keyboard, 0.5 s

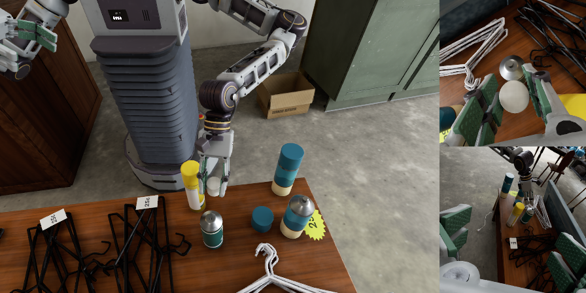R -446 238 540, 82 54 -20, -18 -8 -98, 112. L -29 506 331, -9 84 -54, -99 0 16, 39. Camera 730, -2 73 68, 100 2 0

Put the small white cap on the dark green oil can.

L> a3 s16 x1
